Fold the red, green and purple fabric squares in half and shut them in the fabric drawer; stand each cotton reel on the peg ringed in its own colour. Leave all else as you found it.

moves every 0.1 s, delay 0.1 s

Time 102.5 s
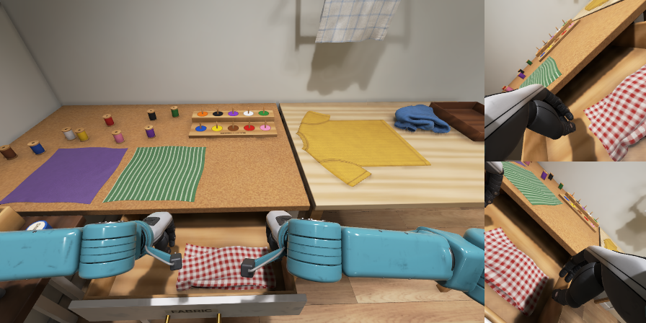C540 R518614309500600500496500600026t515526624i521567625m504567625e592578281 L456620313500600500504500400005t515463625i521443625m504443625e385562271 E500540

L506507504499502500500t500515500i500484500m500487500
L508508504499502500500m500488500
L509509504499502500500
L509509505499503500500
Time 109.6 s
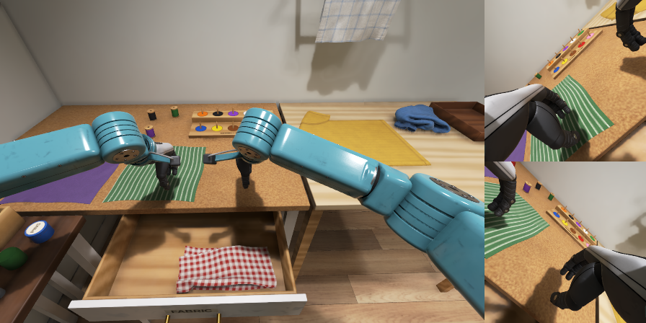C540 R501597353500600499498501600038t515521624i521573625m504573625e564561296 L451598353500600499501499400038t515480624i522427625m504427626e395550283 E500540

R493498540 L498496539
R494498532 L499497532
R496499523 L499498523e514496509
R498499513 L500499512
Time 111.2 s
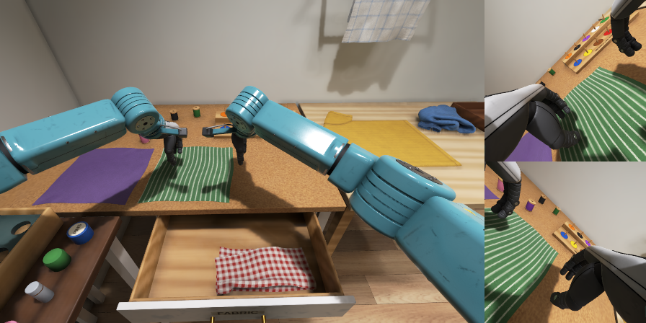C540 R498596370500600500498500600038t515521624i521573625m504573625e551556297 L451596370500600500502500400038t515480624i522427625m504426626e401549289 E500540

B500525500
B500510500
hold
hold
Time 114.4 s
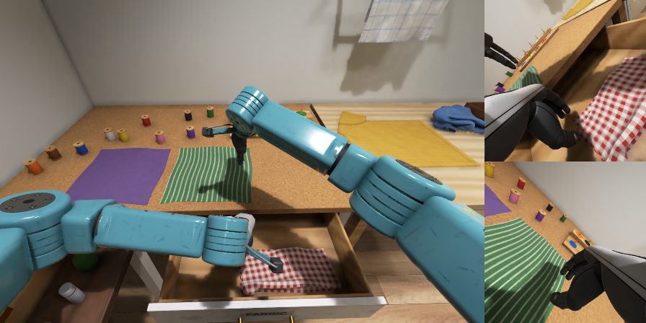C540 R498596370500600500498500600038t515521624i521573625m504573625e553556297 L502628315499600496483495402038t515480624i522427625m504426626e425569291 E500540

L502516499
L501516500
L500516500
L500514500
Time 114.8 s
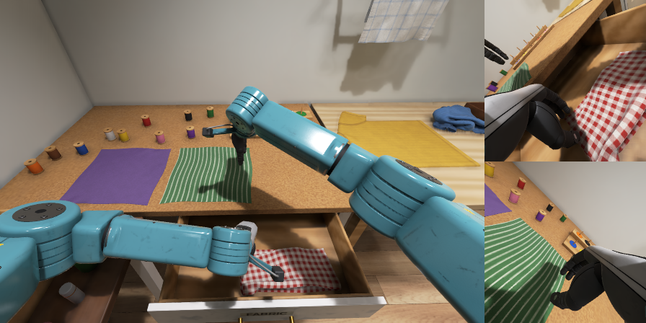C540 R498596370500600500498500600038t515521624i521573625m504573625e553556297 L502635314499600496482496402038t515480624i522427625m504426626e425573290 E500540

L500510500
L500507500
L500504500
L500502500
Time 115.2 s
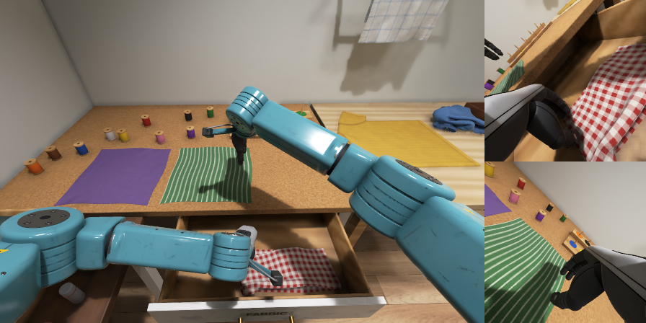C540 R498596370500600500498500600038t515521624i521573625m504573625e553556297 L503638315500600496482496402038t515480624i522427625m504427626e426575289 E500540

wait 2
Lt500494500i500505500m500506500
Lt500488500i500511500m500511500
Lt500488500i500512500m500512500
Lt500489500i500511500m500511500
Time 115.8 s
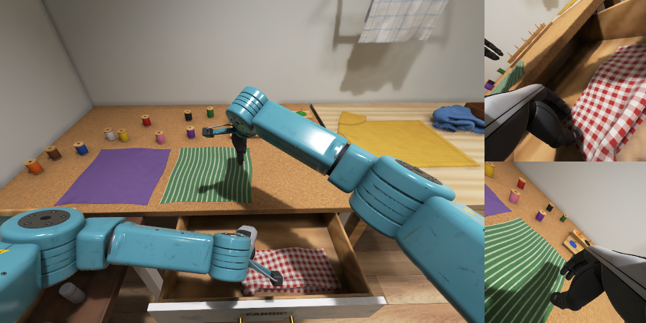C540 R498596370500600500498500600038t515521624i521573625m504573625e553556297 L503638315500600496482496402023t515473624i522434626m504434626e426575289 E500540

Lt500494498i499505499m500503499
Lt502482494i499512496m500506497
Lt503474489i499518493m501509496
Lt502479491i499514494
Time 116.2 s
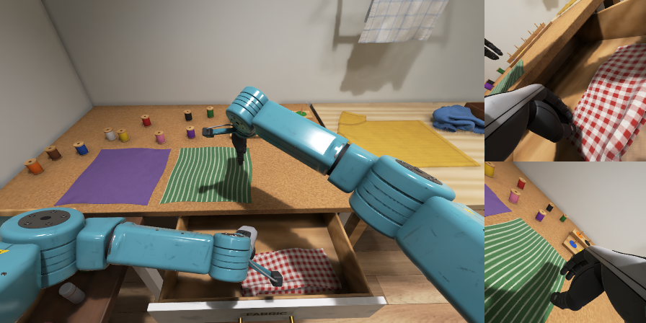C540 R498596370500600500498500600038t515521624i521573625m504573625e553556297 L503638314500600496482496402000t516458621i521446623m504443624e426575289 E500540

Lt502487495i499510496m500505499
Lt500510504i499497502m499495503
Lt500510504i500496502
hold
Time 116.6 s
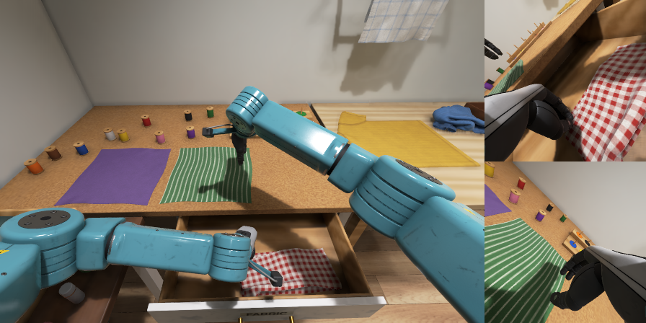C540 R498596370500600500498500600038t515521624i521573625m504573625e553556297 L503638314500600496482496402000t515457622i521446625m504446624e426575289 E500540

hold
L500500500i501497500
L500498500
L500494500i500498501
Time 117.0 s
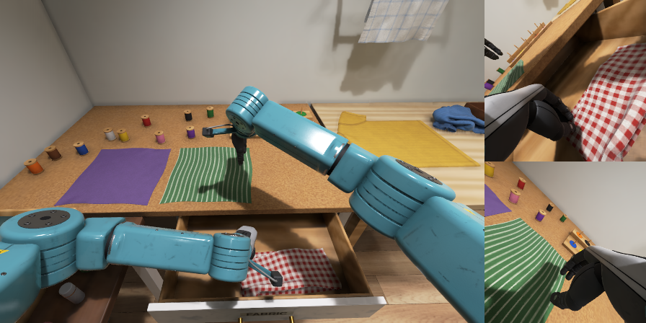C540 R498596370500600500498500600038t515521624i521573625m504573625e553556297 L502638314499600496482496402006t515464624i521442625m504443625e426575289 E500540

L500488500
L500481500i500501500
L499478501
L498478501
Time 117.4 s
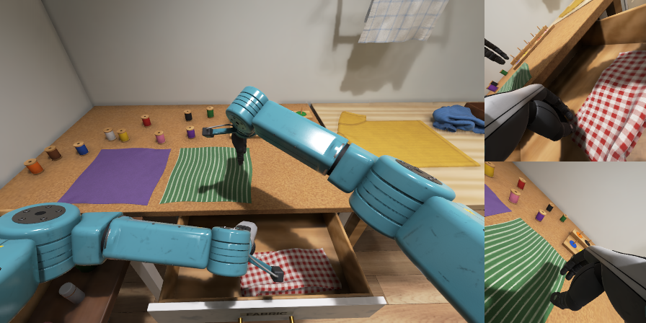C540 R498596370500600500498500600038t515521624i521573625m504573625e553556297 L502631314500600496482496402006t515464624i521443625m504443625e425572290 E500540

L492475503500499500500e492485505
L482471505501496500500e484482504
L473467508501494500500e478481501
L470467509501494500500e475482498
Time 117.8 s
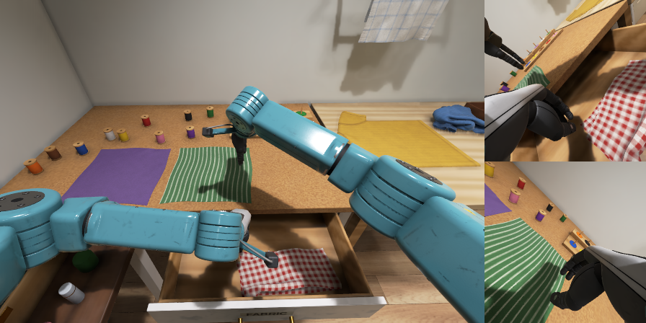C540 R498596370500600500498500600038t515521624i521573625m504573625e553556297 L495618316500600497487497401006t515464624i521443625m504443625e418565291 E500540

L469468509501494500500e475483496
L469469509501493501500e476481496
L468470511501493501500
L468473515501494500500
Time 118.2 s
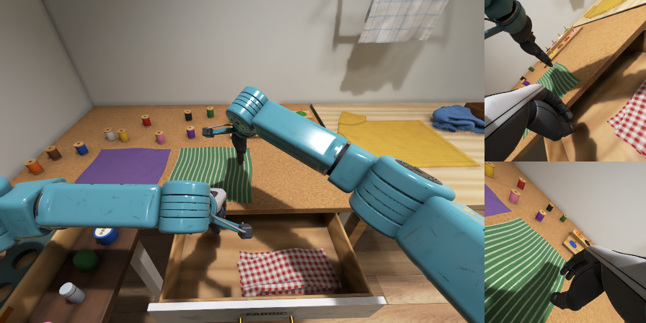C540 R498596370500600500498500600038t515521624i521573625m504573625e553556297 L482605321500600499496499400006t515464624i521443625m504443625e407557289 E500540

L469479521501495500500
L471487529
L472493535
L473498537e488492494
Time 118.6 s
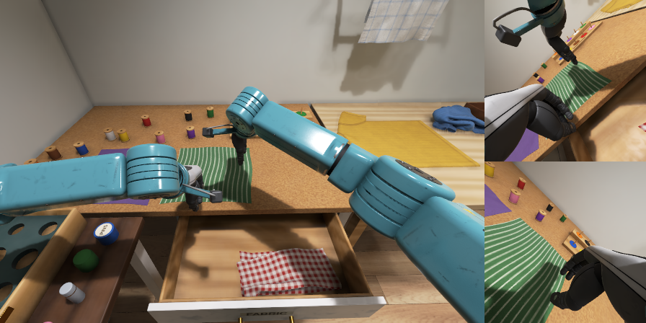C540 R498596370500600500498500600038t515521624i521573625m504573625e553556297 L469599332500600500501500400006t515464624i521443625m504443625e399553285 E500540

L475499538
L475500538
L475500538
L475501538
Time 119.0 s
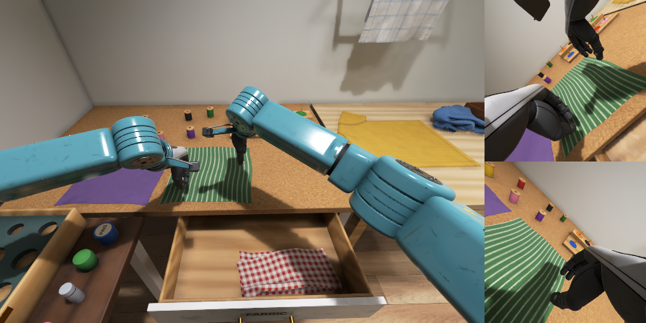C540 R498596370500600500498500600038t515521624i521573625m504573625e553556297 L458598349500600499501499400006t515464624i521443625m504443625e396551284 E500540

R500503500 L478503536
R500509501 L485506534
R500515502 L491510530
R500518503500501500500 L496514527e514502508
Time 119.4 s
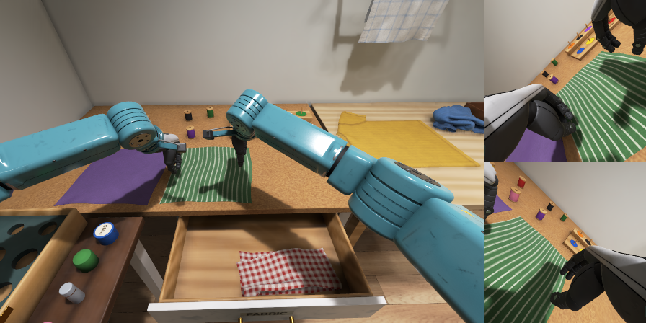C540 R498599371500600500498500600038t515521624i521573625m504573625e553558296 L451601363500600499501499400006t515464624i521443625m504443625e400552286 E500540

R500518503 L499514522
R500515502 L501510516
R500510501 L500508510
L500504505
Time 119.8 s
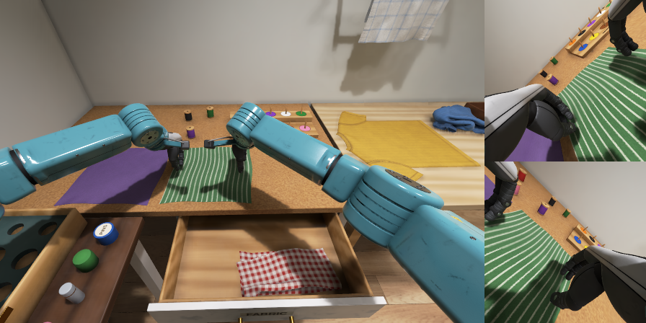C540 R498606372500600500499500600038t515521624i521573625m504573625e551560295 L451605371500600499501499400006t515464624i521443625m504443625e405553289 E500540

R500501500
hold
hold
Lt500505500i500495500m500494500
R500501500 L500501500t500511500i500489500m500489500
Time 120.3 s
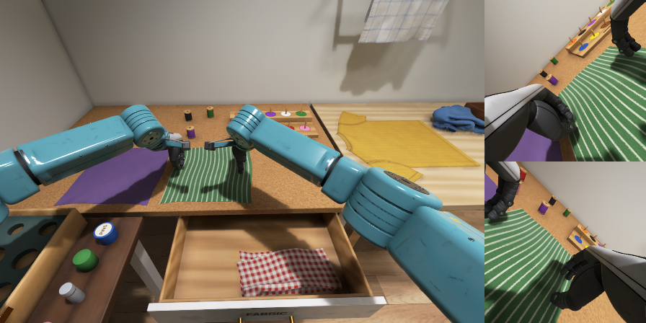C540 R498606372500600500499500600038t515521624i521573625m504573625e551561295 L451606371500600500501500400008t515465624i522442625m504442625e405553289 E500540

R500503500 L500503500t500515500i500485500m500486500
R500504500 L500504500m500489500
R500504500 L500504500
R500503500 L500503500
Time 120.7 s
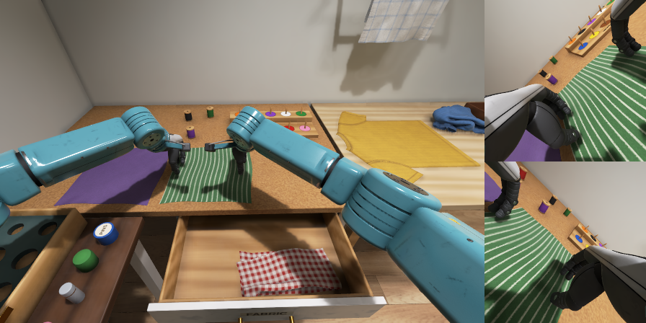C540 R498607372500600500499500600038t515521624i521573625m504573625e551561295 L451607371500600500501500400036t515479624i522427625m504427625e405554289 E500540

R500504500 L500503500
R500504500 L500504500
R500504500 L500504500
R500504500e500497501 L500504500
